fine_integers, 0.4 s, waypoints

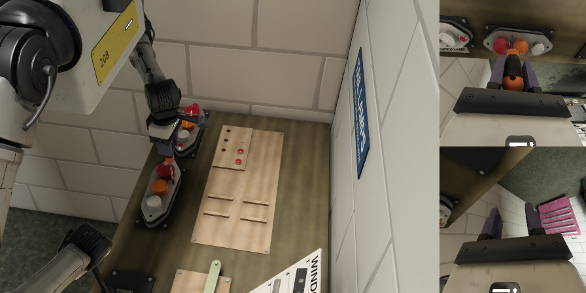R -4 -207 116, -38 23 -90, -51 -86 0, 44. L 106 136 194, -1 1 -100, -11 -99 0, 31. Camera 423 -656 1010, -15 70 -70, 98 20 -1
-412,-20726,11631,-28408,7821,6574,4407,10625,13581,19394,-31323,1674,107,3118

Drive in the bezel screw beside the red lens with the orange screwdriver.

-387,-20718,11623,-28408,7820,6571,4407,10642,13488,19197,-30877,-5606,38,49
